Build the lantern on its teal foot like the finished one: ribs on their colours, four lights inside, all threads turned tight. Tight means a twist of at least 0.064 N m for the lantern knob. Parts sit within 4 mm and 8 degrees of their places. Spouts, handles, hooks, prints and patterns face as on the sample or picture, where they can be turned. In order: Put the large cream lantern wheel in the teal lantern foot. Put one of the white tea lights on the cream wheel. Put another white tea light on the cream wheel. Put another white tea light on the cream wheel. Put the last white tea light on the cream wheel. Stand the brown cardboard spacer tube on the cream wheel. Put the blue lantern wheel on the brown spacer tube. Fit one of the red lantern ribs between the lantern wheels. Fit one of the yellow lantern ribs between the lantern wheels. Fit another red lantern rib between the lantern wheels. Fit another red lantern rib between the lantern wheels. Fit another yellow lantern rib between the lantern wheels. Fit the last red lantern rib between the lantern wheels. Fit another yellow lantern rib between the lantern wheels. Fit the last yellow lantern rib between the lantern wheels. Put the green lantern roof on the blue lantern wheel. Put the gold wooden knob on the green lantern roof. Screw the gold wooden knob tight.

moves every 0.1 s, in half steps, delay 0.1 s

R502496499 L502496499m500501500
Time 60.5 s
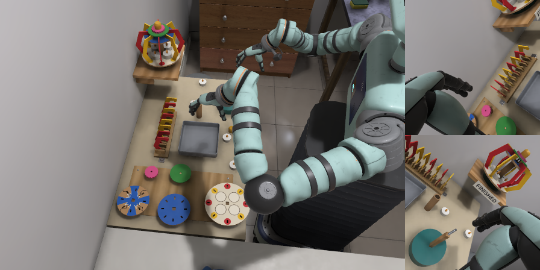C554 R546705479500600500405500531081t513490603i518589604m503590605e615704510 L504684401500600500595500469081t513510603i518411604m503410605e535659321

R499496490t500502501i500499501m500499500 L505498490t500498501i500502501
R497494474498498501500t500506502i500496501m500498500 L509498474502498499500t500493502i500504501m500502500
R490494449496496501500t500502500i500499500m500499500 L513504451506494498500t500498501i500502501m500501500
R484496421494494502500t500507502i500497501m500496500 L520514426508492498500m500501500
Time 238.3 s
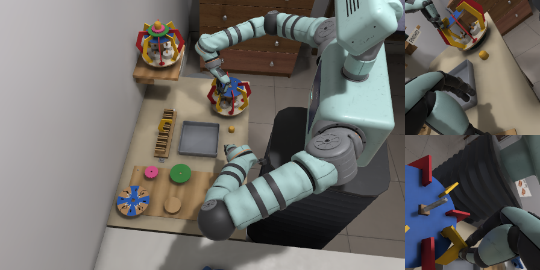C554 R518731467488597478575494434000t512532605i514544606m505535555e570681515 L527745394500600500527500404065t513500605i518422606m504422605e509668309

R504506499
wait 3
R502498500t501504499i501496499m500500499
R502496500t501500500i500499500m500500499
Rt500499500i500501500m500500501
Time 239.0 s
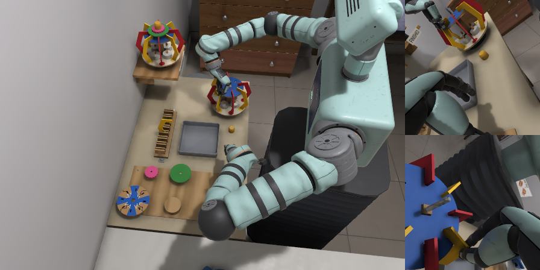C554 R518732467488597478575494434000t512532605i514544606m505535555e570682515 L526745394500600500527500404065t513500605i518422606m504422605e509668309

Rt500498500i500501500m500500501
Rt500498500i500503500
R502496498t500498499i499505500
R502492498t500494499i498512499m500501503
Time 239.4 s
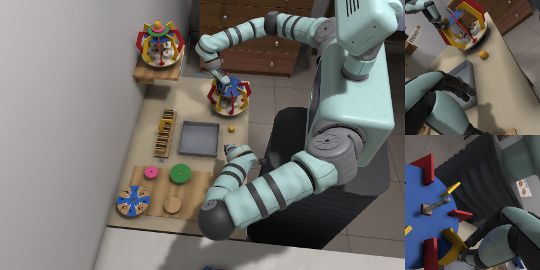C554 R518732467488597478575494434000t512529605i514544606m505535555e570681515 L527745394500600500527500404065t513500605i518422606m504422605e509668309

R500484498t501494500i498513499m500501504
R495474497500502500500t501497500i499507499m500501504
R486466493498508502500t501501500i500502500m500501503
R463466480494520510500m500501503
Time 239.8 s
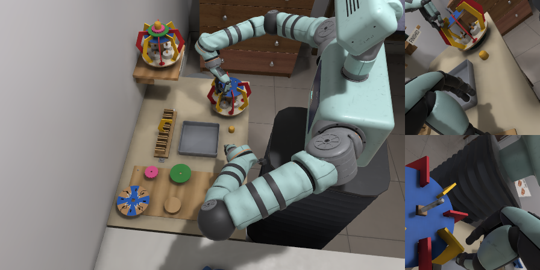C554 R517729467488597478575494434008t512524604i513554605m505536559e570680516 L526745394500600500527500404065t513500605i518422606m504422605e509668309

R437470465491532514500m500500502
R416480455489540517500i500499500m500500502e476516477
R404492447488546521500e475524469
R400500446489550525500
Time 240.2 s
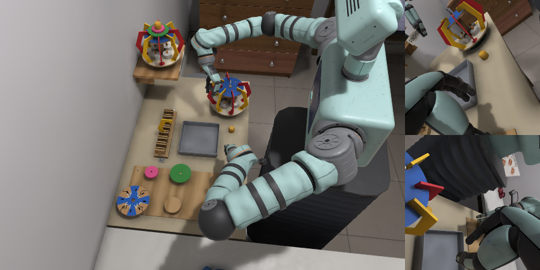C554 R504723460474594476559496419007t513526604i513553605m505536562e566681513 L527745394500600500527500404065t513500605i518422606m504422605e509668309

R398504445491550526500
R398512445493550526500
R400518444496550528500
R406528447500550527500
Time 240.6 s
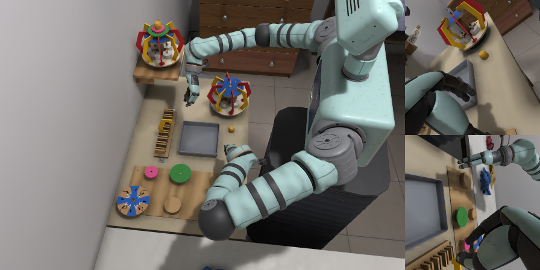C554 R480725448451586484527498404006t513526604i513553605m505536562e560688503 L527745394500600500527500404065t513500605i518422606m504422605e509668309

R418534452501546524500
R441530464502536520500
R464522477501524514500
R485512489502512508500
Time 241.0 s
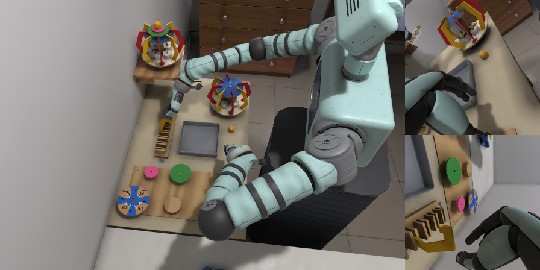C554 R462731439436577503495500400006t513526604i513553605m505536562e555695491 L526745394500600500527500404065t513500605i518422606m504422605e509668310

R497502497501504504500
hold
R502498502
R502500502t500502500i500497500
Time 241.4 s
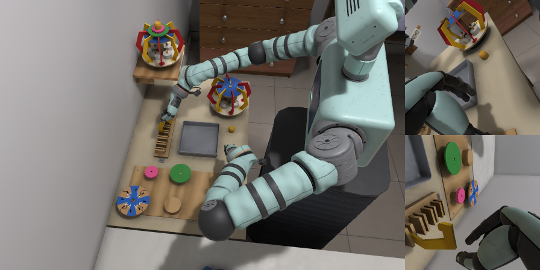C554 R459733438434575507490500401006t513526604i513553605m505536562e554696489 L527745394500600500527500404065t513500605i518422606m504422605e509668309

R504508501t500504500i501495500
R504518499i501495500
R504520499t500504500i501494500
R504514501t500504500i500495500
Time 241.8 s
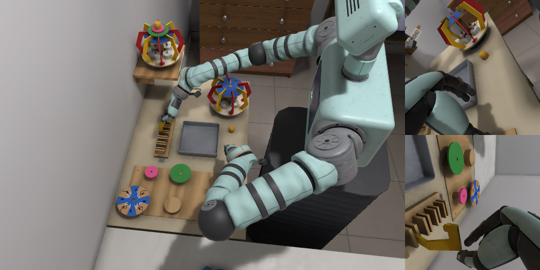C554 R459735438434574507490500401002t513528604i514550606m505536562e555697488 L526745394500600500527500404065t513500605i518422606m504422605e509668309

R502508502i500494499
Rt499504500
Rt500502499
Rt501507497i501493497m500500498
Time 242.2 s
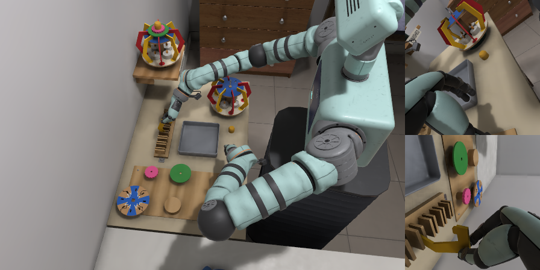C554 R459738438434574507490500401000t513531605i514545606m505536562e555698487 L526745394500600500527500404065t513500605i518422606m504422605e509668309

Rm500500497
Rt501507498i501493498
Rm500500497
Rm500500497
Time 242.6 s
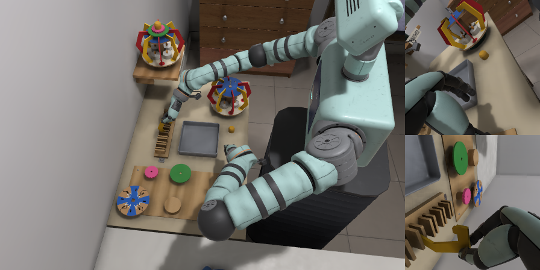C554 R459738438434574507490500401000t513532604i514544605m505536560e555698487 L526745394500600500527500404065t513500605i518422606m504422605e509668309

Rm499500498
Rm499499498
hold
hold
Rm500499499
Rm500499499
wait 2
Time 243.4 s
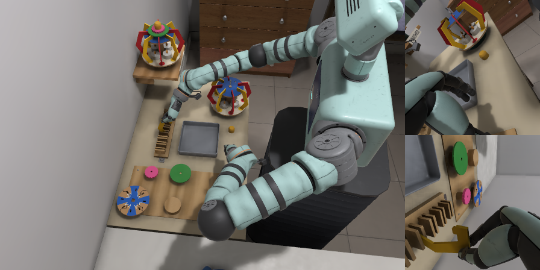C554 R459738438434574507490500401000t513531604i514544606m504535555e555698487 L526745394500600500527500404065t513500605i518422606m504422605e509668309

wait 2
R504488499
R504476499
R502460500
R504446501500502500500
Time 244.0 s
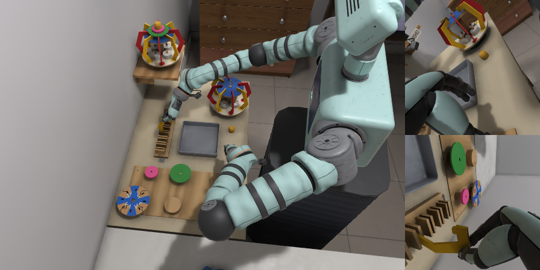C554 R460736438434574507490500401000t513531604i514544606m504534555e555698488 L526745394500600500527500404065t513500605i518422606m504422605e509668309

R512436499500514500500
R523430495500526500500
R538426496500542500500e512510508
R551420499500558500500e512524491
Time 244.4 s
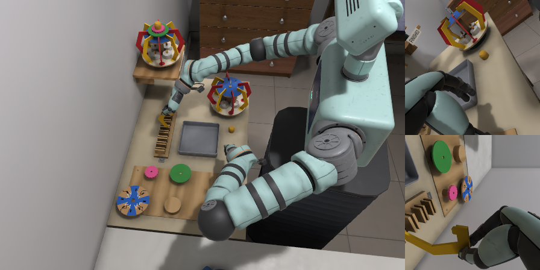C554 R462723437435575514480500402000t513531604i514544606m504534555e555694492 L526745394500600500527500404065t513500605i518422606m504422605e509668309

R559416506500568500500e507526478
R565416515500570500500e499522467
R569420526498570500500e495524460
R572426538498568502500e494528446
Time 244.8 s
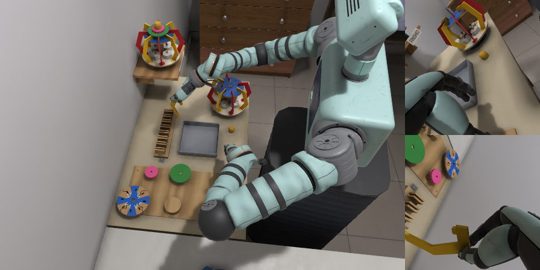C554 R475706440448575542437500422000t513532604i514544606m504534555e557699489 L527745394500600500527500404065t513500605i518422606m504422605e509668309

R574432549500566502500
R576438555502562500500
R575448563502560500500
R575458570502558500500
